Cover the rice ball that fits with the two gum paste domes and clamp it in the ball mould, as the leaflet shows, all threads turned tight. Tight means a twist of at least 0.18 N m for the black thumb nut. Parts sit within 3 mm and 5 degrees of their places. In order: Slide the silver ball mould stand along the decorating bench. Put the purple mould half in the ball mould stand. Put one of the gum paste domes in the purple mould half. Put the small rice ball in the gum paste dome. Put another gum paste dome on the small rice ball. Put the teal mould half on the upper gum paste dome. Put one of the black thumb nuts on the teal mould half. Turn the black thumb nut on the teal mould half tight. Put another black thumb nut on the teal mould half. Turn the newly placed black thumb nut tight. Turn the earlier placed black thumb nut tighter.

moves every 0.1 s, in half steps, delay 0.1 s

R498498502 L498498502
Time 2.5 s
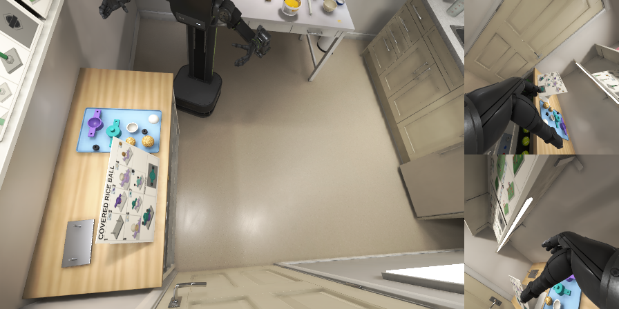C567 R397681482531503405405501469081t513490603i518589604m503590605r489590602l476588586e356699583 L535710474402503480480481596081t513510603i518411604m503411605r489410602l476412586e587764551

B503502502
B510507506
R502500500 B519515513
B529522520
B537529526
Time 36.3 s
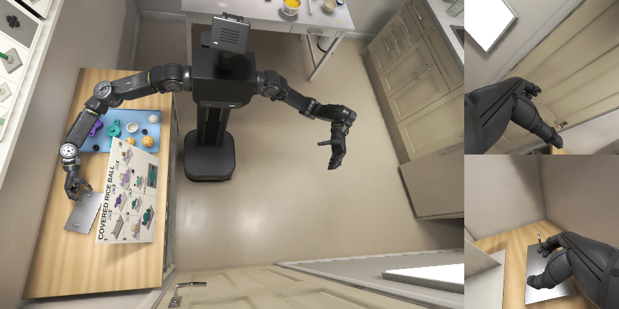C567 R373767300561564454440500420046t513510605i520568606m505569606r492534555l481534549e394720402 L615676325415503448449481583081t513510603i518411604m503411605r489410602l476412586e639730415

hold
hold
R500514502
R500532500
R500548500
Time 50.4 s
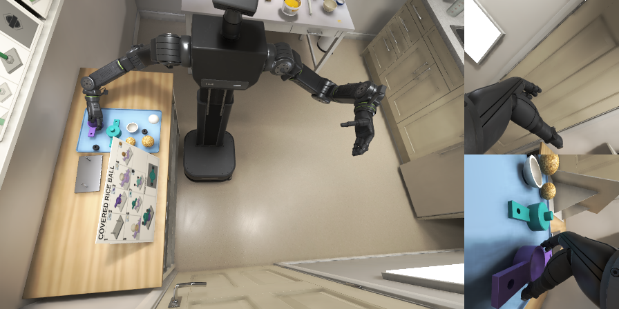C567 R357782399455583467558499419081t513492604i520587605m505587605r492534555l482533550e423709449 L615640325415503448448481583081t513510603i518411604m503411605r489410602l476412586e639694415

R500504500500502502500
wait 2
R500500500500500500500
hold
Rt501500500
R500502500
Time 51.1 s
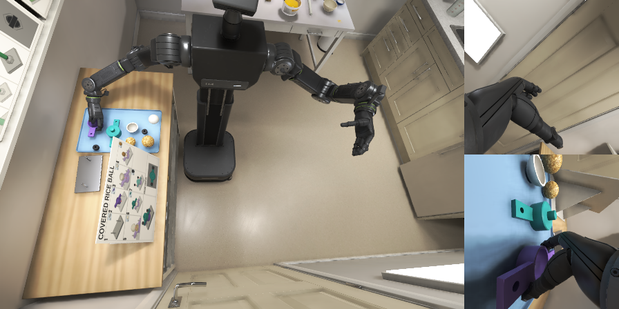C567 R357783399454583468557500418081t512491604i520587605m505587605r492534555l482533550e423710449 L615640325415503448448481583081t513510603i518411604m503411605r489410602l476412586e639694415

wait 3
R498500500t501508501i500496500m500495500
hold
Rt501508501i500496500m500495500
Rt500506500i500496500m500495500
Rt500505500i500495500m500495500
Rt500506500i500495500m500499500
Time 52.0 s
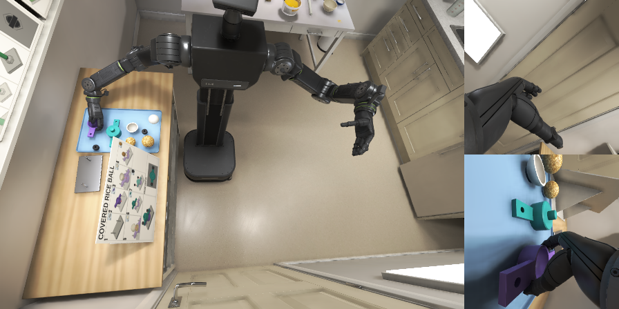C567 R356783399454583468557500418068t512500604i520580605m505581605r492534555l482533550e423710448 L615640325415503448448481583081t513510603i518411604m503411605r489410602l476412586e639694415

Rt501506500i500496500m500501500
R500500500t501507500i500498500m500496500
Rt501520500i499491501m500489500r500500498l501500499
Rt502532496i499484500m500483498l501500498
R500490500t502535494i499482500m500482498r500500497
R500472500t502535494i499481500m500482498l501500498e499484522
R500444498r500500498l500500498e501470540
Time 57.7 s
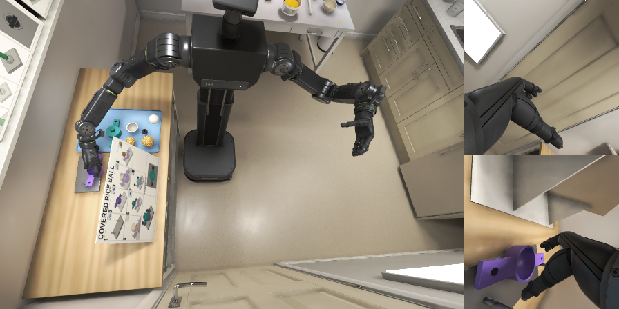C567 R371772333457584466562500422081t512492604i520585606m505587605r492534556l482533550e410709423 L615640325415503448448481583081t513510603i518411604m503411605r489410602l476412586e639694415

hold
Rt500499500m500501500
R500512502
R500528502
R500542502
R500546500
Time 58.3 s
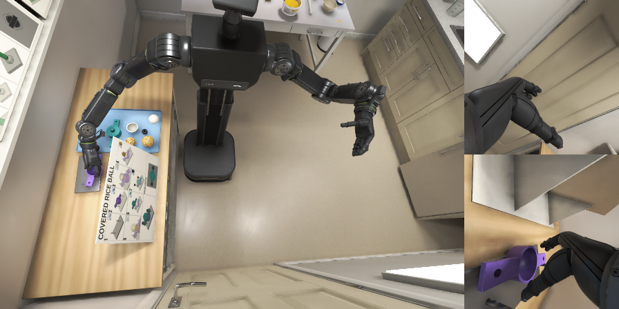C567 R371774333457584466562500422081t512491604i520585606m505587605r492534556l482533550e411710423 L615640325415503448448481583081t513510603i518411604m503411605r489410602l476412586e639694415

R500536500
R500520502
hold
hold
hold
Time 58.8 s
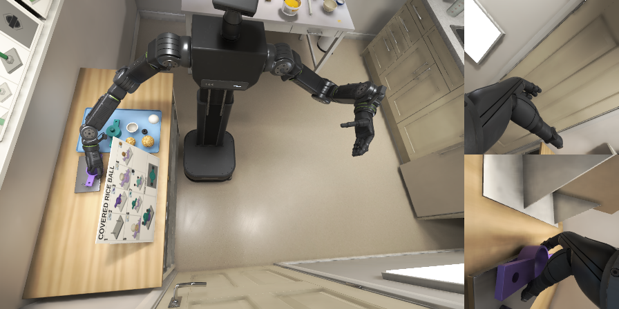C567 R371781333457584466562500422081t512491604i520585606m505587605r492534556l482533550e413713419 L615640325415503448448480583081t513510603i518411604m503411605r489410602l476412586e639694415

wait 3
R500498502
hold
hold
Rt500504501i500498500m500496500
Rt500505501i500497500
Ri500498500m500495500
Rt501498500i500505499m500495500
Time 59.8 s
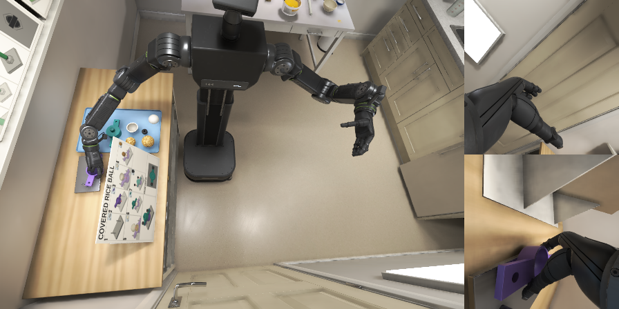C567 R371780333457584466562500422077t512493604i520581607m505583605r492534556l482533550e413713419 L615640325415503448448480583081t513510603i518411604m503411605r489410602l476412586e639694415

Rm500495500
Rm500495500
Rm500495500
R500498502m500495500
Rt500506502i499500500m500499500
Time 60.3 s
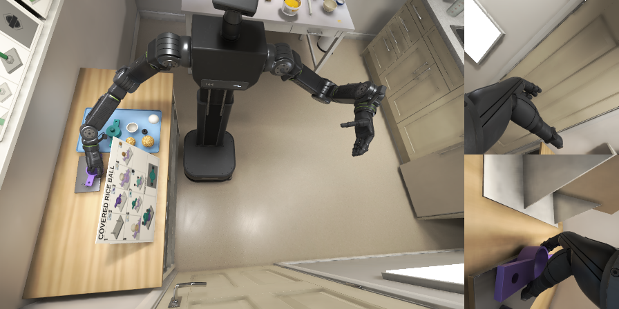C567 R371780333457584466562500422077t513492604i520585606m505576605r492534556l482533550e413713419 L615640325415503448448480583081t513510603i518411604m503411605r489410602l476412586e639694415

Rt500520503i500493501m500493499r499500498l500500498
Rt501533502i499487502m500487498
Rt501534499i500485502m500484497r500500497
R500494502t501531498m500482497l501500498
R498478502t501531498i499488501r500500498
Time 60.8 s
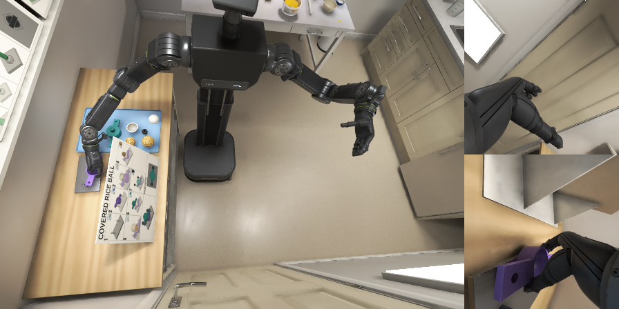C567 R372780333457584466562500422064t513501606i520579607m506576605r492534553l482533548e413713419 L615640325415503448448480583081t513510603i518411604m503411605r489410602l476412586e639694415

R496458503500498500500r500500498l501500498
R490436499500494500500t502531498m499483497r500500498l500500498e470464520
R479428497500486500500
R462440491500476500500r500500498l500500498
R452464488500470500500
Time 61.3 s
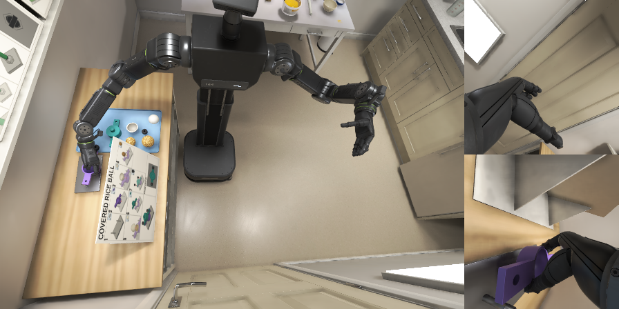C567 R370771332459584465566500425063t512501606i520578607m506575605r492534551l483533545e409709422 L615640325415503448449481583081t513510603i518411604m503411605r489410602l476412586e639694415

R456492488500472500500
R468508490500480500500t502532498i499490501r500501498l500501499
hold
R494504501500496500500
hold
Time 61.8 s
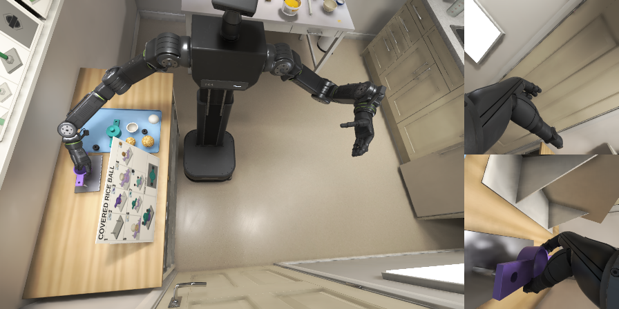C567 R363770330465584459577500436063t514500606i520578607m505574605r492535548l482534544e406706411 L615640325415503448448480583081t513510603i518411604m503411605r489410602l476412586e639694415

Rt501532498r499501499l500501499
hold
hold
R502500500500498500500
R504502499500494500500
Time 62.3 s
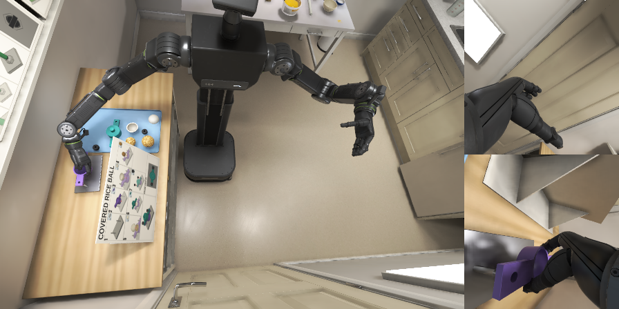C567 R363770330465584459577500436063t514500606i520578607m505574605r491536547l482535543e406706411 L615640325415503448448480583081t513510603i518411604m503411605r489410602l476412586e639694415

R504508499t500532498i499491501
R502514502
R502520502
R500524502
R500526502
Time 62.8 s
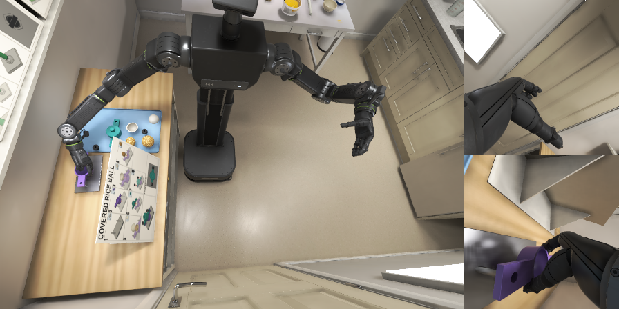C567 R363773329467584458578500438063t513500606i519578607m505574605r491536547l482535543e407707408 L615640325415503448448480583081t513510603i518411604m503411605r489410602l476412586e639694415

R500526502
R500518502
hold
hold
Rt499532498m501484497
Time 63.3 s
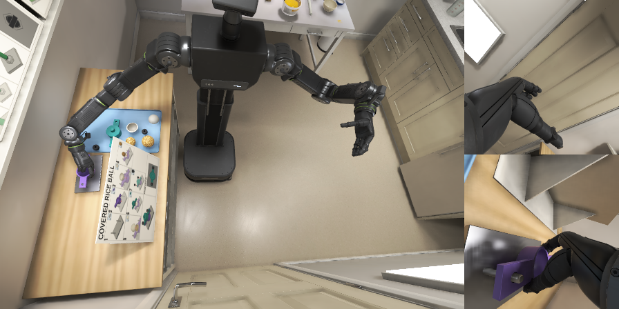C567 R363777329466584458578500438063t513500606i519578607m505574605r491536547l482535543e408708405 L615640325415503448448481583081t513510603i518411604m503411605r489410602l476412586e639694415

hold
hold
R500508502
R500516502
R502522502
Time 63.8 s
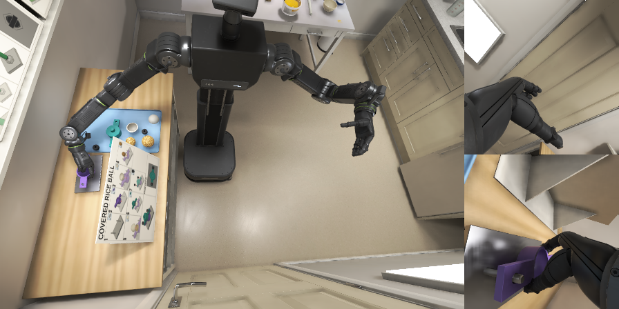C567 R363778329466584458578500438063t512501606i520578607m506575605r491536547l482535543e408708404 L615640325415503448448481583081t513510603i518411604m503411605r489410602l476412586e639694415

R502518502
hold
R501504504
hold
hold
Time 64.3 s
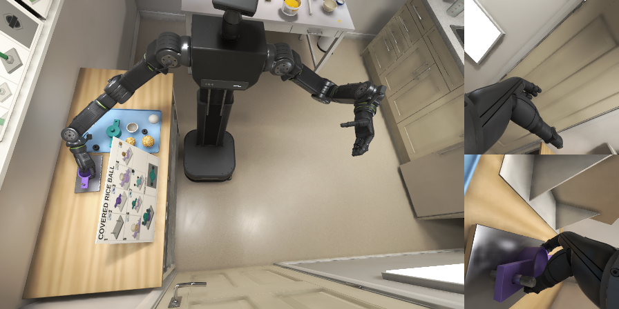C567 R363780330466584458578500438063t512501606i519578607m505575605r491536547l482535543e409709401 L615640325415503448448481583081t513510603i518411604m503411605r489410602l476412586e639694415

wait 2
Rt500516501i499496501m500492499
Rt501500500i500501500m500499500
Rt500499500m500501500
R500500500t500499500i500501500m500501500
Rt500499500i500501500m500502500
Rt500499500m500503500
Rt500499500
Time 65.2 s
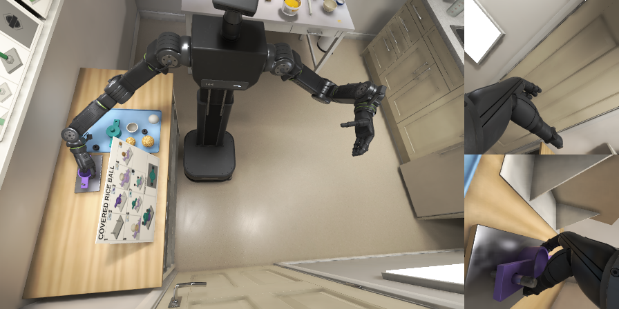C567 R363781330466584458578500438070t512496605i519580607m505578605r491536547l482535543e409709401 L615640325415503448449480583081t513510603i518411604m503411605r489410602l476412586e639694415

Rt500499500
hold
hold
Rt500501500
Rt500502500
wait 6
R500488502t500500501
R500470502
R499442506
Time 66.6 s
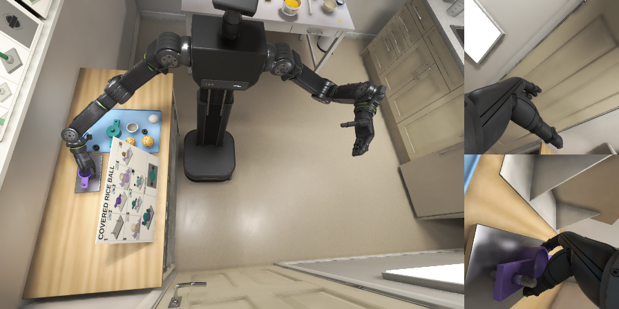C567 R363780329466584458578500438071t512496605i519580607m505579605r491536547l482535543e409709401 L615640325415503448448480583081t513510603i518411604m503411605r489410602l476412586e639694415

R498414514
R495404539500498500500t500498500i500503499m500504500r500500502l500499503
R488414572500496500500t500497499i500506498m500508500r500499503e473460600
R482434603500494498500t501496499m500507500r500498504l500499505
R478450622500494498500r500499504
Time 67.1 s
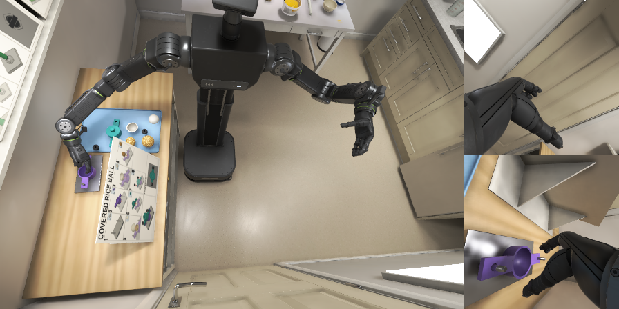C567 R362764336466584458579501438075t512495605i519581607m505585606r491535550l482534545e404703420 L615640325415503448449481584081t513510603i518411604m503411605r489410602l476412586e639694415

R477462632500494498500r500500503
R480468636500494500500t500499500i501504499r500501503l500500501
R488472639500494500500i501504499r500500502l500500501
R504478639500494500500e529480593
R526488636500494500500r500500501l501500501
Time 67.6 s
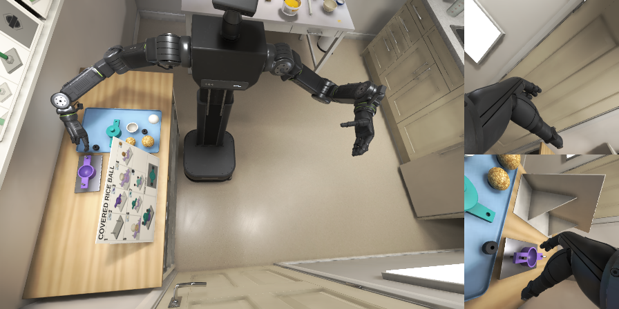C567 R358757362469584456581500442081t513492604i520585606m505587605r491534554l481534549e407699439 L615640325415503448449481583081t513510603i518411604m503411605r489410602l476412586e639694415

R553500626500494498500r500500501
R577512611500494498500i500501500
R599522590l500499501
R614530569500496500500
R624536552e602522567
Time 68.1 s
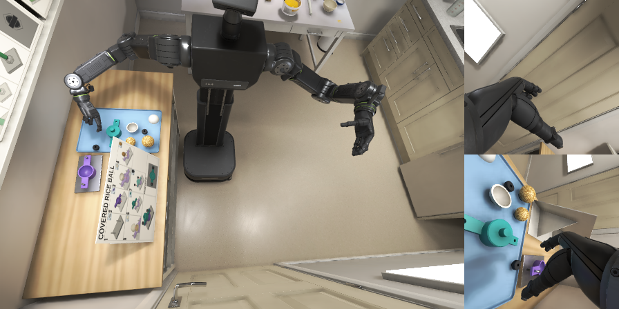C567 R371758385470584455583500445081t513492604i520586605m505587605r491534555l482533550e421699459 L615640325415503448448481583081t513510603i518411604m503411605r489410602l476412586e639694415

R629540541e604526557
R630542533500498498500e611530546
R623550530e606528534
R610564526
R583570519500498498500
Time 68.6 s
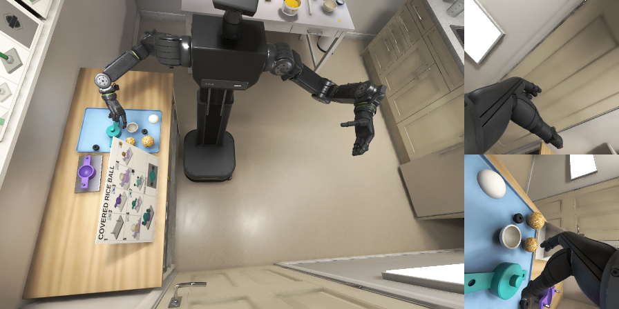C567 R394765393470584455584501446081t513492604i520586605m505587605r491534555l482533550e438703468 L615640325415503448448481583081t513510603i518411604m503411605r489410602l476412586e639694415

R552568511
R525552505
hold
hold
hold
